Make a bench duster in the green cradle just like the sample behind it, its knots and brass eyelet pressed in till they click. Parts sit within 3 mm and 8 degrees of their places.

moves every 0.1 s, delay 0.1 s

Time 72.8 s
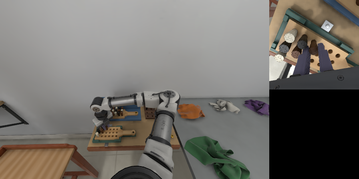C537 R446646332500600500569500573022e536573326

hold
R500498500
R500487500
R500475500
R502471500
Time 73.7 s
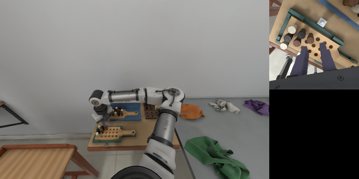C537 R450634335500600500569500573024e540568324

R546502529500505500500e532501478
R547503530500506500500
R547504530500506499500
R547504530500507499500
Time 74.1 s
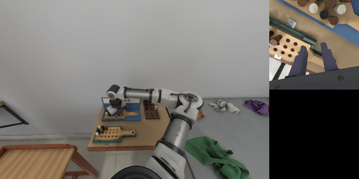C537 R467635346499600500573500569028e553568315

R546504530500507500500e518501483
R547504530500506500500
R547503530500506500500
R546503530500506500500
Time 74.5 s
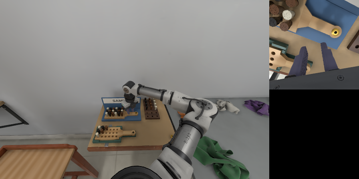C537 R489637361499600500580501560028e562570307

R546504530500506499500e507501492
R546505529500505499500e506501493
R544505528e503504497
R537511524501501500500e501508500
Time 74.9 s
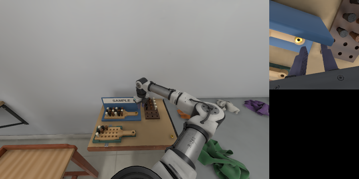C537 R509638374500600499585501553028e565572303

R528515518e500508501
R515511510e499506502
hold
hold
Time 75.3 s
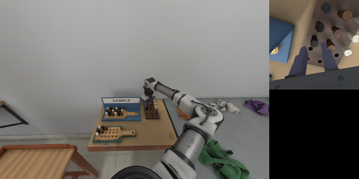C537 R521643382499600500585501552028e565575303

hold
R500505500
R500511500
R500514500
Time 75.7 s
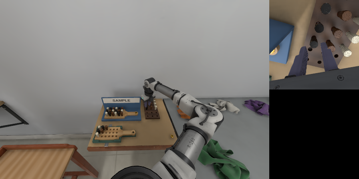C537 R522644382500600500585500553028e565575304

R500512500
R500508500
R500505500
hold
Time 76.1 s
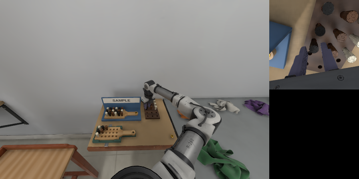C537 R522649382500600500585500553028e565578304

hold
R500500500500500500472
hold
hold
hold
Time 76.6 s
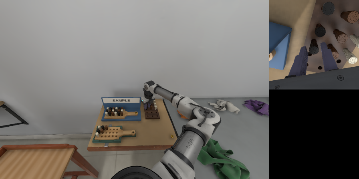C537 R522649382500600500585500553028e565578304

R500497500
R500484500
R500468500e501482498
R497457498e500475498
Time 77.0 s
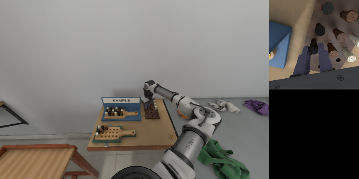C537 R522646382500600500585500553017e565577303

R493456494e499477499
R480468485499499500500e500483497
R467481476499497500500e499487499
R460492470500496500500e499491499
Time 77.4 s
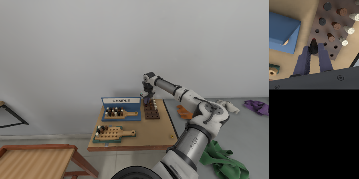C537 R518630379500600500585500553017e565568302

R457498469500495500500
R457501468500495500500
R457502468499495500500
R457502468499495501500e492497509
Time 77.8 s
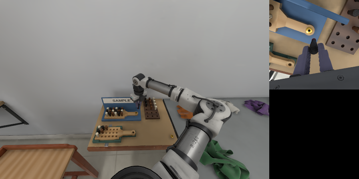C537 R500628365500600501581499559017e565565303

R456501468500495501500
R456501467500495500500
R456501468500495500500
R457501468500495500500e480497518
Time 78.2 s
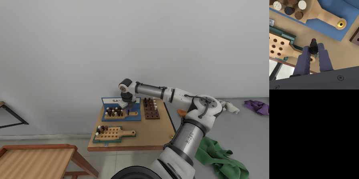C537 R481629351500600501576499565017e560565308

R457501468499494501500e477495519
R457500468499494501500
R456500468500495500500
R456501468500497500500
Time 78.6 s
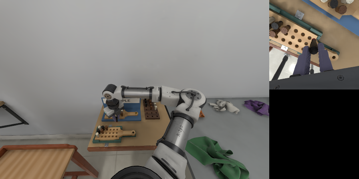C537 R462629337500600500571500571017e550563316

R458501469e464497521
R463501472e467495517
R471500478
R484500487
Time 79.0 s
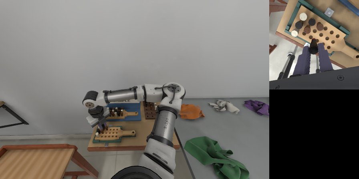C537 R445629324501600500569499572017e534561325

R495500496
hold
hold
R500516500
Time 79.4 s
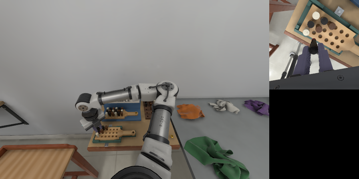C537 R441629320500600500569500572017e530561327

R500530500
R500532500
R500526500
R501519500e499506501
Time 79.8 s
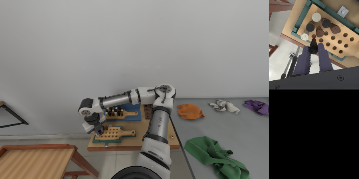C537 R441637320500600500569500572017e529567328

R501514500
R500512500
R500511500
R500510500
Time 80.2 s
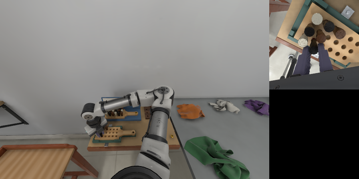C537 R441645320500600500569500572017e529569329

R500510500
R500511500500500500500
hold
hold
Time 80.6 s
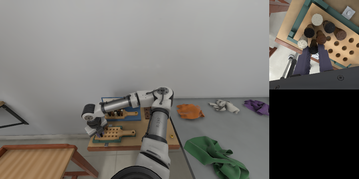C537 R440646321500600501569500572017e529570330

R501506500
R501501500499500499510
R501500500499500499506
hold
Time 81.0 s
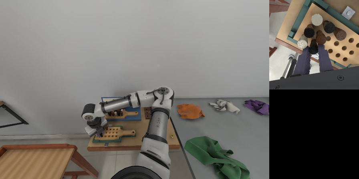C537 R441646320500600500569500572017e529570329

R500500500500500500500
hold
hold
R500498500
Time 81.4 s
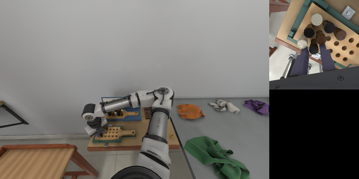C537 R441646320500600500569500572023e529570329

R500487500
R500475500e501486498
R502472500e503482496
R505476502500500500505
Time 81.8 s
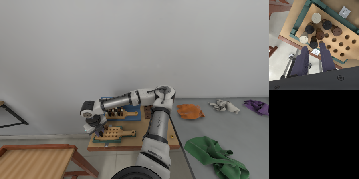C537 R441639320500600500569500572023e530568328

R518486511
R533494521
R542499525500502500500
R544501526500503500500e539499476
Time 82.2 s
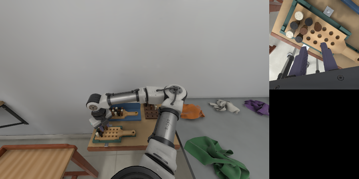C537 R449634325500600500569500572028e538564324

R545502527500504499500
R545503528500504499500
R545503527500505500500
R545503527500505500500e526503476
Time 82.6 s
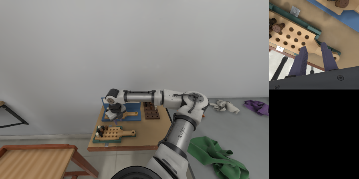C537 R468635337500600500573500569028e554565313

R545503527500504500500e521501478
R544503527500504499500e519502480
R544503526500505499500e516502482
R545503526500505500500e514503483
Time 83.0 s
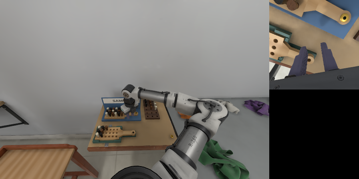C537 R489636350500600500578500563028e564567303

R545503527500505500500e511503486
R544503527500505500500e509502488
R544503527500505500500
R544503527500504499500
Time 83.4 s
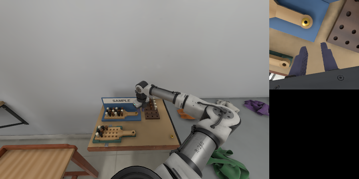C537 R506637361499600500582501558028e569568297

R544503527501504499500
R544503527501503500500e502504498
R545503526500502500500e500504501
R543504525e498506504
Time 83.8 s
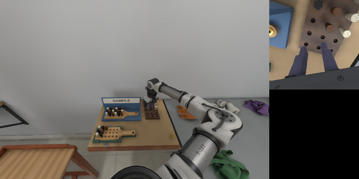C537 R528639374499600500585501553028e571571295

R534510521e497507505
R525514516
R513510509
R504504503
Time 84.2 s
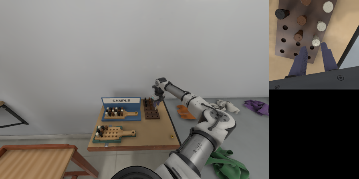C537 R542643382499600499585501552028e570574297

hold
hold
R500505500
R500511500
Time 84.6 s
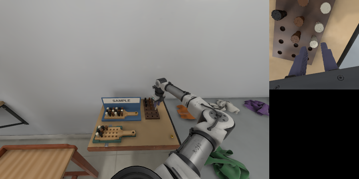C537 R542644383500600500585500552028e570574298

R500513500
R500512500
R500509500
R500505500
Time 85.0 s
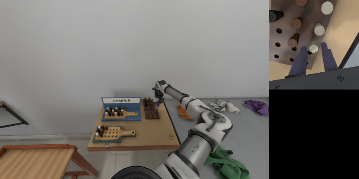C537 R542649382500600500585500552028e570577298

hold
hold
R500500500500500500472
hold
hold
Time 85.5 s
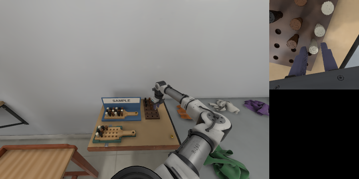C537 R542650383500600500585500552027e570578298

hold
hold
hold
R500491500
R499476500e500484499
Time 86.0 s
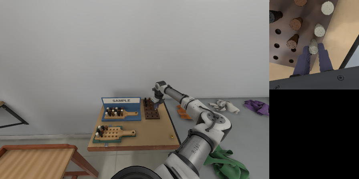C537 R542649382500600500585500552017e570578298

R498463499
R497456498
R488461493500499500500
R473473485e501483495
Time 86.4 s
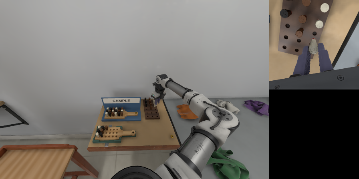C537 R541634382500600500585500552017e570571297

R462486478500498500500e501486495
R456495475500496500500e501491496
R455500474499495500500e499495500
R454501474499495501500e498496502
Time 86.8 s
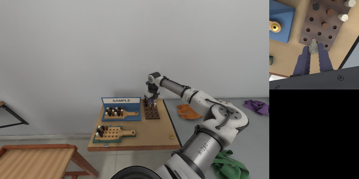C537 R524628372501600501583499556017e570565295

R454502474500495501500
R454501473500495500500
R454501473499495500500
R454501474499495500500e489497514
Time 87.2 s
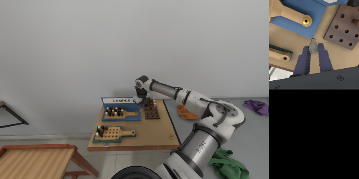C537 R507628362500600501579499561017e569563297

R454501474500496500500e487494515
R454501474500496501500e484494517
R454501474500495501500
R454500474500495500500
